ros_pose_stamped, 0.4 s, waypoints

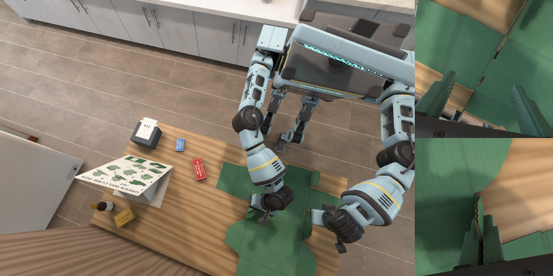R 709 -115 844, 35 -31 -88, -5 -95 31, 2. L 634 127 932, -18 10 -98, 20 -97 -14, 70. Base. Camera 742 -244 1771, -31 -18 -94, -33 94 -7
right_pose: {position: {x: 0.7092, y: -0.1154, z: 0.8436}, orientation: {x: 0.970, y: 0.003, z: 0.182, w: 0.161}}
right_gripper: {position: 0.0023}
left_pose: {position: {x: 0.6339, y: 0.1273, z: 0.9322}, orientation: {x: -0.989, y: -0.108, z: 0.083, w: 0.061}}
left_gripper: {position: 0.0696}
base: {forward: 0.0000, left: 0.0000, turn_left: 0.000}

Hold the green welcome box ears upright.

right_pose: {position: {x: 0.6968, y: -0.1154, z: 0.8512}, orientation: {x: 0.941, y: -0.013, z: 0.299, w: 0.157}}
right_gripper: {position: 0.0000}
left_pose: {position: {x: 0.6341, y: 0.1275, z: 0.9324}, orientation: {x: -0.989, y: -0.108, z: 0.083, w: 0.060}}
base: {forward: 0.0000, left: 0.0001, turn_left: 0.000}
